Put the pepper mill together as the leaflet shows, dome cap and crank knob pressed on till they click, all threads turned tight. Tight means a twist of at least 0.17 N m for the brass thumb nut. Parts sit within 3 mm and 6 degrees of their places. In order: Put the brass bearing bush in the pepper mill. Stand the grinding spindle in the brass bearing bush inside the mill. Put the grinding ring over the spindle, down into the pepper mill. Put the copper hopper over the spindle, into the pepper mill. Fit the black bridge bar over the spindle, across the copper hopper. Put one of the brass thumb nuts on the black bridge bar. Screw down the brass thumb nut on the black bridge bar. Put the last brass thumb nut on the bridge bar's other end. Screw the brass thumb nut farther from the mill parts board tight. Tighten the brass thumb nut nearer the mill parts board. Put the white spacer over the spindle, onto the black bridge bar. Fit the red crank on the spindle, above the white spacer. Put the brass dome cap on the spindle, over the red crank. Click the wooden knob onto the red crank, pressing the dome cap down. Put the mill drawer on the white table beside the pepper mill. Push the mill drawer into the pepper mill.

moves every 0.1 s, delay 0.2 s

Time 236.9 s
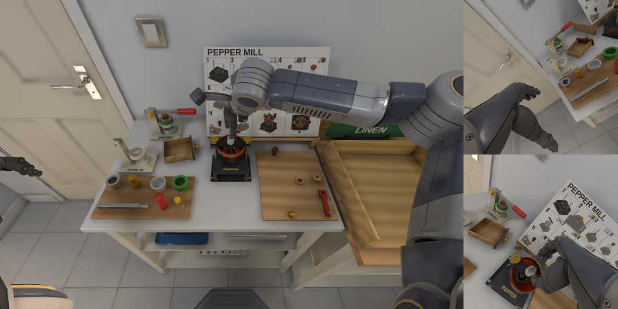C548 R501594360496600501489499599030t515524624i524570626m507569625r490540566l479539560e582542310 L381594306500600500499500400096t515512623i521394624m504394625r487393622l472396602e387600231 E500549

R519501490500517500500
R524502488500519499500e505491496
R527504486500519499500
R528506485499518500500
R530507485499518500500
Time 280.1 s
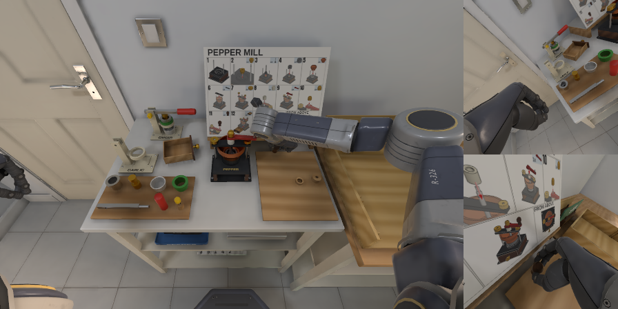C549 R543626375490596525593500536018t515529624i524562626m506562626r490543556l478542551e586556310 L386592309500600500491500400000t515459624i524450625m507450625r490460565l479461559e383596232 E500549

R497449498500491500500 L550492522500512500500r500500497l500500498e492491532
R495448497500488500500 L550494521500511500500l500500498e495493537
R493450495500486500500 L550495521500511499500r500499498l500499499e501497544
R491454494500484500500 L550495521501511499500e506500548
R490461494500483500500 L538497515501508500500e506501536
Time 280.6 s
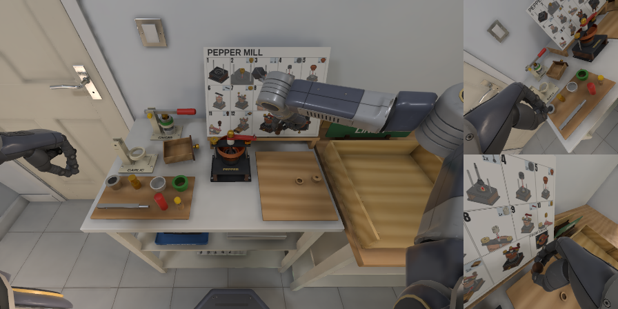C549 R540599374486596523586500552018t515529624i524562626m506562626r490543556l478542551e590542305 L413588321500600500468500405000t515459624i523450625m507450625r491460561l479460555e380591251 E500549

R488469493500482501500 L518499506r499499500
R491479494501486501500e508501495
R496490496
R499498498500499500500
hold
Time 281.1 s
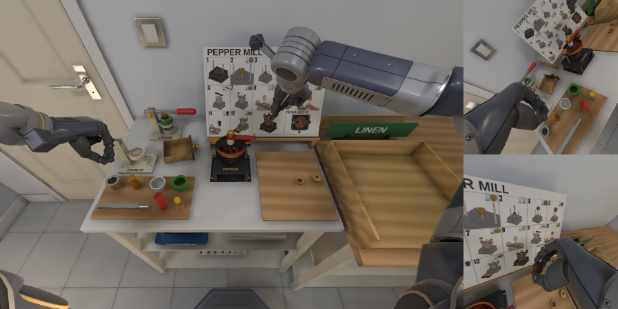C549 R535583371480596518568500574018t515529624i524562626m506562626r490543556l478542551e594537301 L425587326500600500459500409000t515459624i523450625m507450625r490459560l479459555e382592260 E500549

R501500500
L502500500500501499500
Ri498489496 L504500500
hold
hold
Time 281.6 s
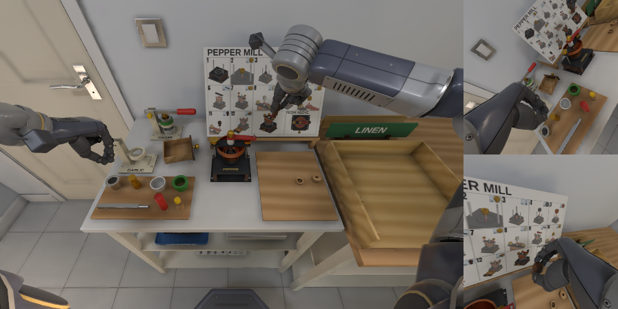C549 R535583371480596518568500574018t515529624i524562626m506562626r490543556l478542551e594537301 L426587326501600500459501409000t515459624i523450625m507450625r490459560l479459555e382592260 E500549

hold
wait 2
L501499498m499501499
L501499497
hold
L500499499m500502499
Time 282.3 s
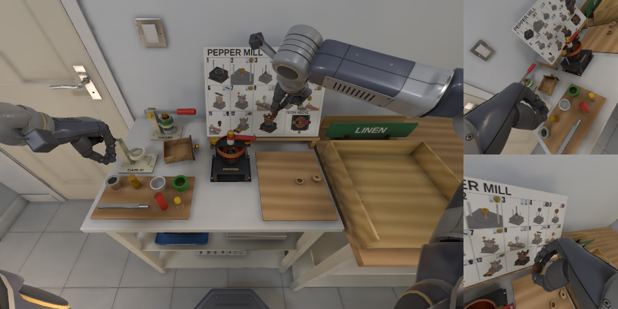C549 R535583371480596518568500574018t515528624i524561626m506562626r490543556l478542551e594538301 L426587326501600500459501409000t515459624i523450625m506450625r490459560l479459555e382592260 E500549

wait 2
L501502499
L501505499
L501506498
L501506498
L500506499
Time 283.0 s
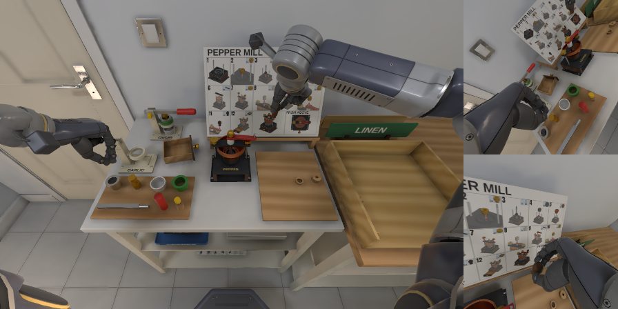C549 R535583371480596518568500574018t515528624i524561626m506562626r490543556l478542551e594538301 L426589326501600500459501409000t515459624i523450625m506450625r490459560l479459555e382593259 E500549

L500506499
L501506499
L501506499
L500503499501500500500
hold
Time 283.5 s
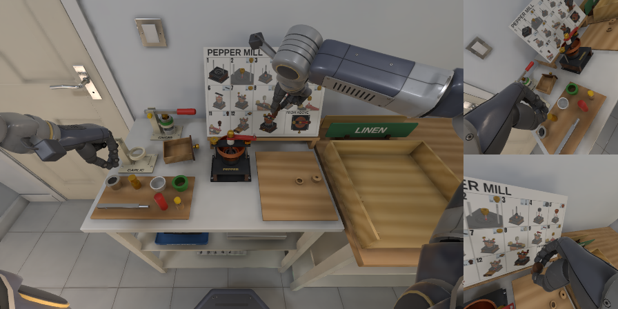C549 R535583371480596518568500574018t515528624i524561626m506562626r490543556l478542551e594538301 L426593326501600500458500409000t515459624i523450625m506450625r490459560l479459555e384596257 E500549

L501500499
hold
hold
L501502499
L500505499
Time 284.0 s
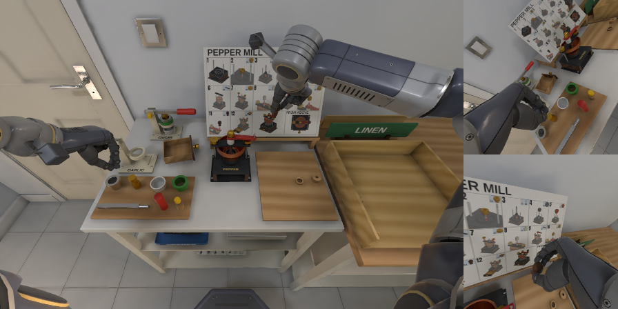C549 R535583371480596518568500574018t515528624i524561626m506562626r490543556l478542551e594538301 L426593326501600501459501409000t515459624i523450625m506450625r490459560l479459555e384597257 E500549

L500506498
L501506498
L501506499
L501506499
L501506499
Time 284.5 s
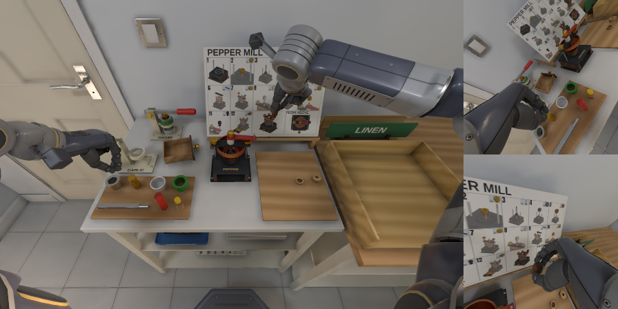C549 R535583371480596518568500574018t515528624i524561626m506562626r490543556l478542551e594538301 L426597326501600501458501409000t515459624i523450625m506450625r490459560l479459555e385599255 E500549

L500505499
L500503499
hold
hold
hold
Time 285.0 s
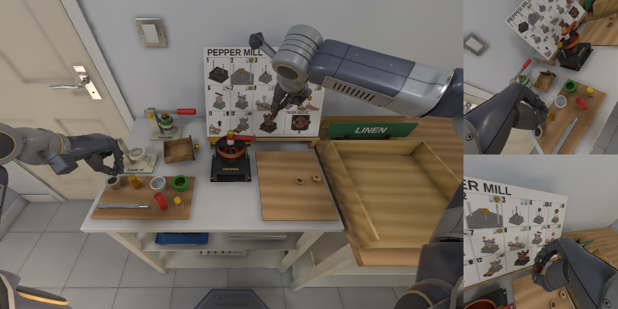C549 R535583371480596518568500574018t515528624i524561626m506562626r490543556l478542551e594538301 L426599326501600501459501409000t515459624i523450625m506450625r490459560l479459555e386601254 E500549

L501497500503500499500
L501494500507500497500e501503490
L502491501511500495500e501505482
L502490501513500494500e507511481
L502489501515500494500e511515480
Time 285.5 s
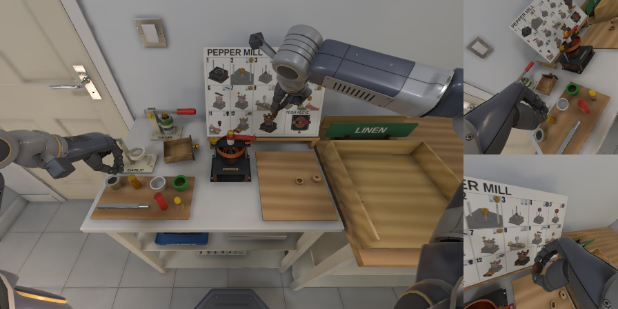C549 R535583371480596518568500574018t515528624i524561626m506562626r490543556l478542551e594537301 L427597327506599510459512410000t515459624i523450625m506450625r490459560l479459555e386602249 E500549

L502489502516500493500e512515478
L503489503516500493500e516517481
L503489503516500493500e518518483
L502489502516500493500e519517482
L502489502516500493500e523519486
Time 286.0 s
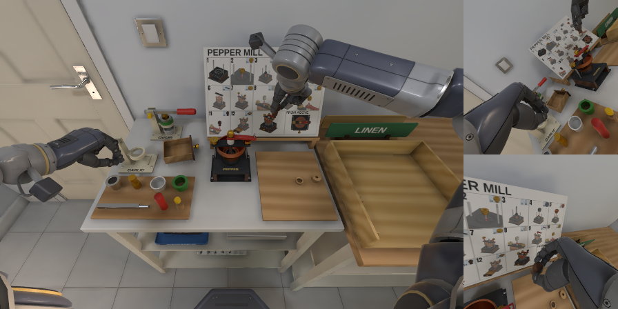C549 R535583371480596518568500574018t515528624i524561626m506562626r490543556l478542551e594538302 L428591330518591538462542418000t515459624i523450625m506450625r490459560l479459555e394611238 E500549

L503489502515500493500e529522493
L503490503515500493500
L502490503516500493500
L502490503516500493500
L502491503515500493500
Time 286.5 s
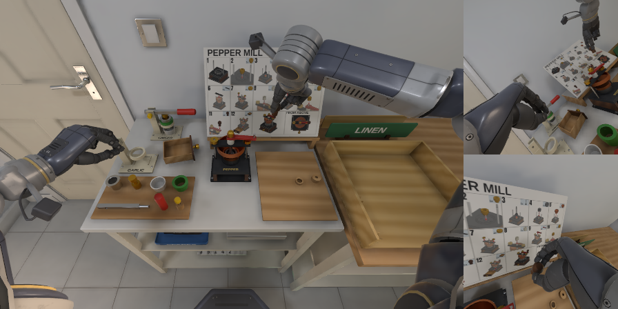C549 R535583371480596518568500574018t515528624i524561626m506562626r490543556l478542551e594538302 L430585333529572563470569435000t515459624i523450625m506450625r490459560l479459555e410623233 E500549

L502492502513500494500
L502493501510500496500
L501495501507500497500
hold
hold
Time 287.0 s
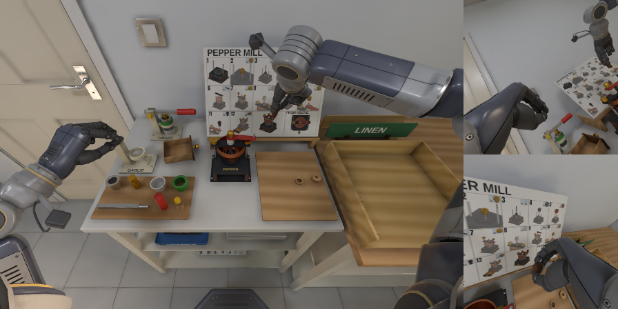C549 R535583371480596518568500574018t515528624i524561626m506562626r490543556l478542551e594538302 L430580335535553577478585451000t515459624i523450625m506450625r490459560l479459555e424630234 E500549

hold
hold
L501499499501500499500
L500497499502499498500
L499495499502498496500
L499494498503498494500
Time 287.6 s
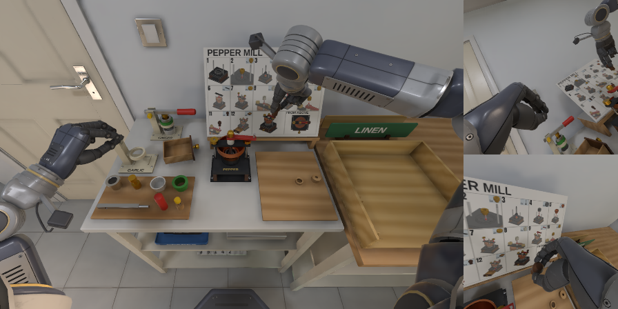C549 R535583371480596518568500574018t515528624i524561626m506562626r490543556l478542551e594538302 L430580335536551578480586453000t515459624i523450625m506450625r490459560l479459555e426630235 E500549

L498492498504497493500e511503499
L497490499505496492500e511503498
L495487499507495490500e515503499
L494485498508495488500e519504501
L493484497508495487500e521504503
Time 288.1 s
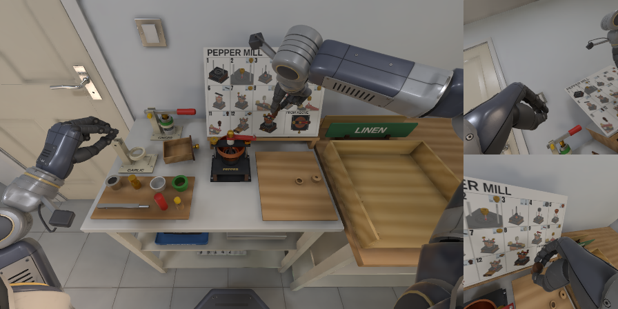C549 R535583371480596518568500574018t515528624i524561626m506562626r490543556l478542551e594538302 L429574336537539584496591460000t515459624i523450625m506450625r490459560l479459555e433632234 E500549

L493484498509494486500e523504505
L494484499509494487500e523503506
L496487500507496489500e520501507
L501491501505498491500e518500507
L506495503503500493500e515501507
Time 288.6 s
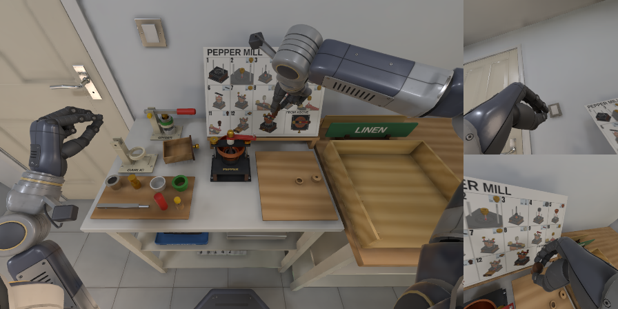C549 R535583371480596518568500574018t515528624i524561626m506562626r490543556l478542551e594538302 L425565336535517592522594475000t515459624i523450625m506450625r490459560l479459555e445634237 E500549

L510496505502501496500
L514496506502502497500e510500508
L514495506502502497500e514500512
L514493507503502498500e511500512
L515490507504503499500e509499513
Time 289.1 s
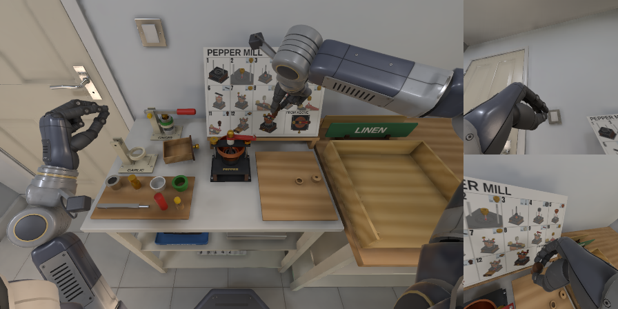C549 R535583371480596518568500574018t515528624i524561626m506562626r490543556l478542551e594538302 L431562339538509592530593478000t515459624i523450625m506450625r490459560l479459555e452634241 E500549

L516487506504503499500e508499515
L516485506504502499500e507499516
L517482505505502500500e506499517
L518479504506503501500e503498519
L518477504506503503500e501498520
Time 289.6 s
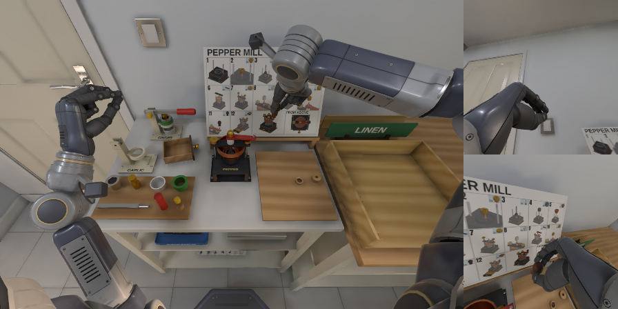C549 R535583371480596518568500574018t515528624i524561626m506562626r490543556l478542551e594538302 L440555343543501590531594484000t515459624i523450625m506450625r490459560l479459555e456633249 E500549

L519477503506502504500e498497520
L521478502506503505500e496497519
L522479501506503506500e494497519
Rt503516495i498490497m500494497 L523479501506503508500e491497519
L524480500506503509500e488496519
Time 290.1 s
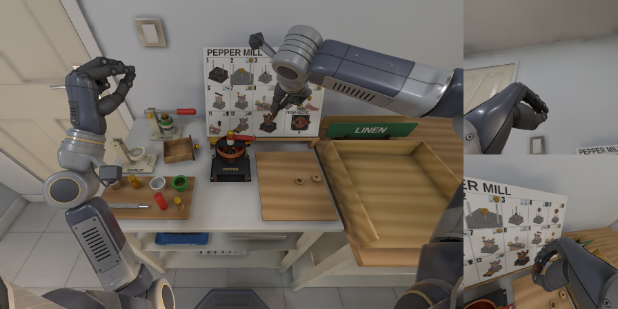C549 R535583371480596518568500574018t515528624i524561626m506562626r490543556l478542551e594538301 L451542345548495588522597494000t515459624i523450625m506450625r490459560l479459555e454632259 E500549

L525482499506502510500e486496518
L526484498506502511500e484496518
L526486498505502512500e482495517
L526490498504502512500e480494515
L526494498504501513500e479494513
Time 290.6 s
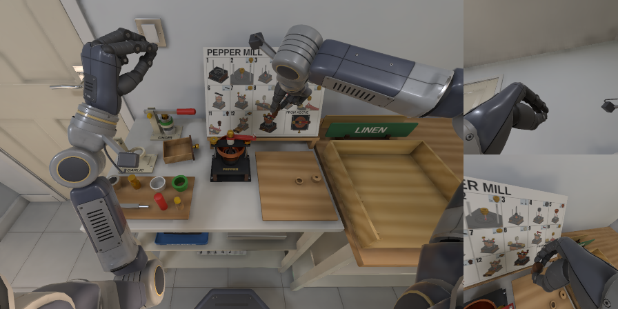C549 R535583371480596518568500574018t515528624i524562626m506562625r490543556l478542551e594537301 L465533346552496585502600504000t515459624i523450625m506450625r490459560l479459555e446629269 E500549

L526499498504501514500e477493511
L525503499503500515500e475492510
L524507500502500515500e474492508
L522512500501500515500e473491506
L520516501501500516500e472490505
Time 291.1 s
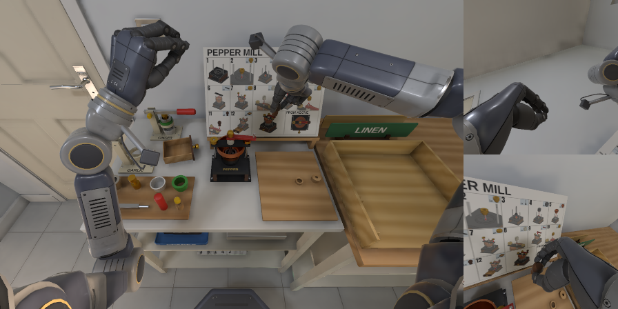C549 R535583371480596518568500574018t515528624i524562626m506562625r490543556l478542551e594538301 L479534346552505585475596510000t515459624i523450625m506450625r490459560l479459555e433626275 E500549

L519517501499502516500e470488506
L517519500495505514500e464482507
L513519499491508512500e459476508
L507519498487508511500e459471508
L502519498485507510500e461469506
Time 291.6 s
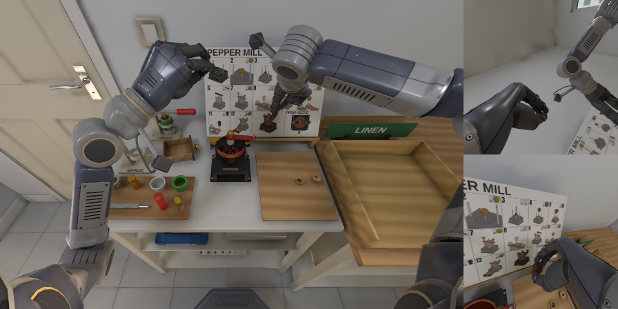C549 R535583371480596518568500574018t515528624i524562626m506562625r490543556l478542551e594538301 L489545346554525580450587507000t515459624i523450625m506450625r490459560l479459555e415617278 E500549

L498520498484506509500e463469503
L494522499483504508500e466469499
L491523499482502508500e469469496
L488523499482501508500e472469494
L486523499483499507500e475470492
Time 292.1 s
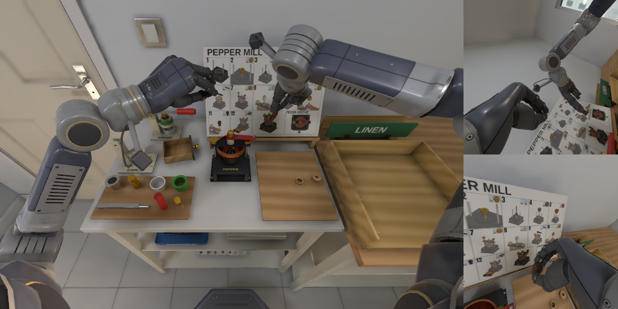C549 R535583371480596518568500574018t515528624i524562626m506562625r490543556l478542551e594537301 L487558346554557562436576486000t515459624i523450625m506450625r490459560l479459555e395600279 E500549

L484522499484498506500e478472490
L483521499485497506500e481474490
L482520498485496506500e483474490
L482518497486496505500e486477490
L483515497488496504500e489479491
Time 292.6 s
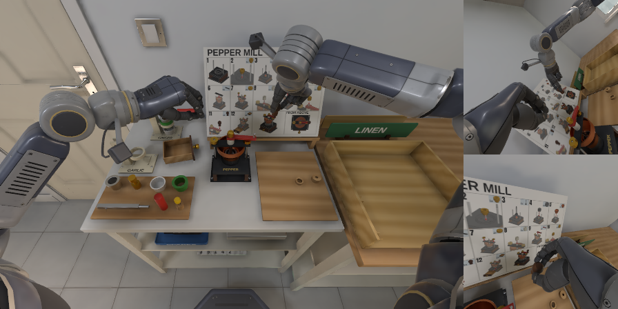C549 R535583371480596518568500574018t515528624i524562626m506562625r490543556l478542551e594538301 L478572345543579543429560462000t515459624i523450625m506450625r490459560l479459555e383585273 E500549

Rt501516496i497489497m500495498 L485513497490495503500e492482492
L487511497491496503500e493485493
L489509497492497502500e494487494
L491507498494497502500e495489495
L493505498496497502500e497492497
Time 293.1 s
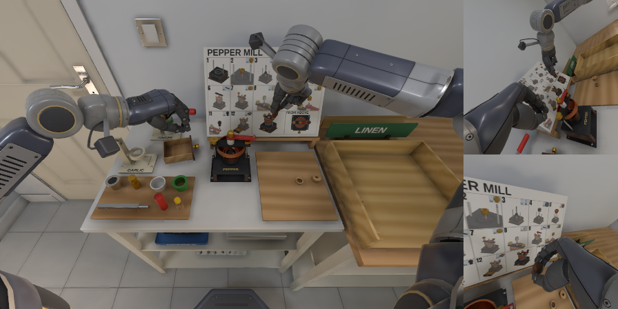C549 R535583371480596518568500574019t515528625i523562626m506562625r490543556l478542551e594537301 L469579343536588530430547446000t515459624i523450625m506450625r490459560l479459555e378576268 E500549

L496502498e500496500
L499500498499500500500e500499500
hold
hold
R500500499500499500500
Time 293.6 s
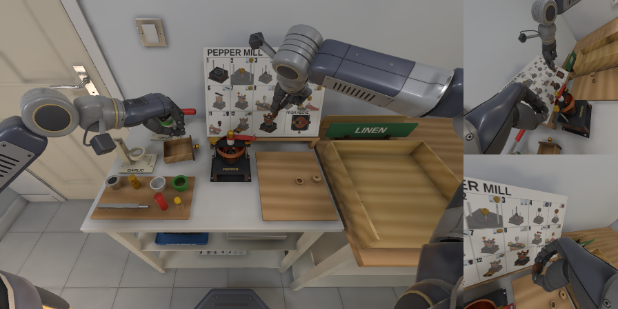C549 R535583371480596518568500574019t515528625i523562626m506562625r490543556l478542551e594538301 L467581343534590527430543443000t515459624i523450625m506450625r490459560l479459555e377574266 E500549

R499497498500496500500
R498495498501493500500 L501499500500500501500
R496495496501489501500 L507495503498501503500
R493496495500486501500 L515491507495503506500
R491498494500484500500 L530493515493504509500
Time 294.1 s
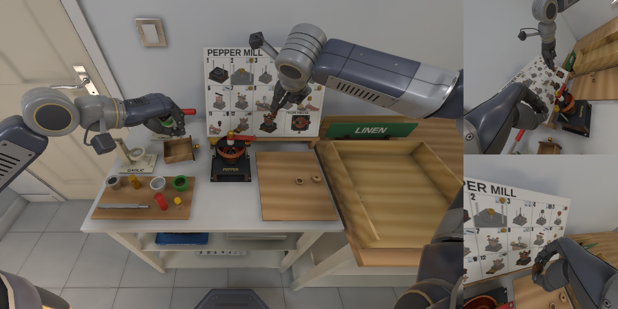C549 R533581371478596517559500580019t515528625i523562626m506562625r490543556l478542551e597538300 L468580344532591525429541443000t515459624i523450625m506450625r490459560l479459555e378572269 E500549

R489499493500484500500 L543498522492505511500e530461560
R488501493500483501500 L549503525491506513500e542463562
R488502493501483501500 L548507525492506513500e549471556
R488503492501483501500 L545512523493505512500e550480546
R487503492500484501500 L539515519494505511500e549488537
